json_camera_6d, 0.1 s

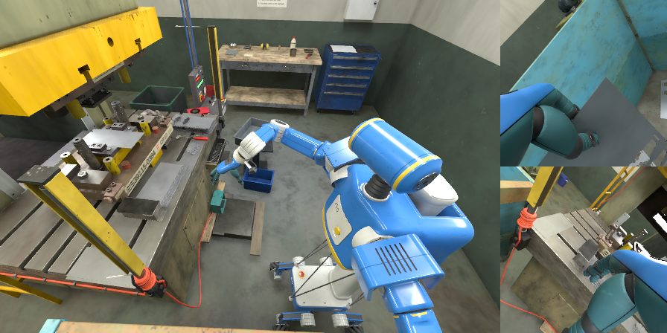R -95 69 885, 0 72 70, -100 -1 1, 96, tips 15 -12 123, 21 106 124, 4 106 125. L 71 922 425, -3 75 66, 48 -56 67, 0, tips 18 -38 124, 21 -50 125, 3 -47 122. Base. Camera 1336, 0 -72 -70
{"right": {"position": [-0.095, 0.069, 0.885], "rotation": [-0.015, 0.699, -0.715, -1.000, -0.011, 0.010], "gripper": 0.096, "thumb": [0.015, -0.012, 0.123], "index": [0.021, 0.106, 0.124], "middle": [0.004, 0.106, 0.125]}, "left": {"position": [0.071, 0.922, 0.425], "rotation": [-0.875, -0.336, 0.348, 0.483, -0.565, 0.669], "gripper": 0.000, "thumb": [0.018, -0.038, 0.124], "index": [0.021, -0.050, 0.125], "middle": [0.003, -0.047, 0.122]}, "base": [0.000, 0.000, 0.000]}

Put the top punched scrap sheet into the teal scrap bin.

{"right": {"position": [-0.094, 0.068, 0.885], "rotation": [-0.015, 0.698, -0.715, -1.000, -0.011, 0.010], "gripper": 0.096, "thumb": [0.015, -0.012, 0.123], "index": [0.021, 0.106, 0.124], "middle": [0.004, 0.106, 0.125]}, "left": {"position": [0.055, 0.937, 0.450], "rotation": [-0.895, -0.309, 0.321, 0.444, -0.580, 0.683], "gripper": 0.001, "thumb": [0.020, -0.070, 0.108], "index": [0.018, -0.025, 0.111], "middle": [0.005, -0.040, 0.118]}, "base": [0.000, 0.000, 0.000]}
